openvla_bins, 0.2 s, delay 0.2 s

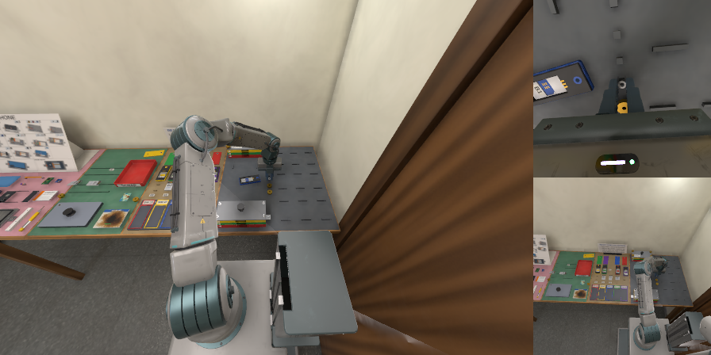R 14 1 923, 0 68 74, 100 -1 2, 11. Base. Head -91 47. Camera 704, 0 -68 -74

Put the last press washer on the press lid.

125 128 92 128 128 128 19 128 128 128 128 128
